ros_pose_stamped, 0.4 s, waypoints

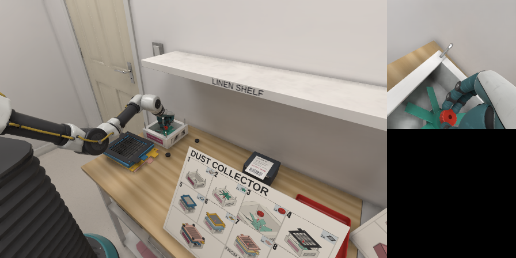R 622 -399 65, 0 0 -100, 98 -21 0, 17, tips 14 32 123, 24 62 125, 6 66 125, -10 43 56, -22 42 51. Base. Camera -220 -768 647, 81 20 -55, 23 -97 -1
pose: {position: {x: 0.6221, y: -0.3992, z: 0.0653}, orientation: {x: -0.777, y: -0.630, z: -0.003, w: 0.000}}
gripper: {position: 0.0169}
thumb: {thumb_x: 0.0140, thumb_y: 0.0323, thumb_z: 0.1232}
index: {index_x: 0.0239, index_y: 0.0624, index_z: 0.1249}
middle: {middle_x: 0.0063, middle_y: 0.0660, middle_z: 0.1252}
ring: {ring_x: -0.0100, ring_y: 0.0430, ring_z: 0.0558}
little: {little_x: -0.0218, little_y: 0.0416, little_z: 0.0507}
base: {forward: 0.0000, left: 0.0000, turn_left: 0.000}

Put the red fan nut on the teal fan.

pose: {position: {x: 0.6240, y: -0.3984, z: 0.0650}, orientation: {x: -0.956, y: -0.294, z: 0.002, w: -0.002}}
gripper: {position: 0.0024}
thumb: {thumb_x: 0.0163, thumb_y: 0.0516, thumb_z: 0.1164}
index: {index_x: 0.0221, index_y: 0.0525, index_z: 0.1218}
middle: {middle_x: 0.0058, middle_y: 0.0525, middle_z: 0.1200}
ring: {ring_x: -0.0101, ring_y: 0.0433, ring_z: 0.0557}
little: {little_x: -0.0214, little_y: 0.0416, little_z: 0.0506}
base: {forward: 0.0000, left: 0.0001, turn_left: 0.000}
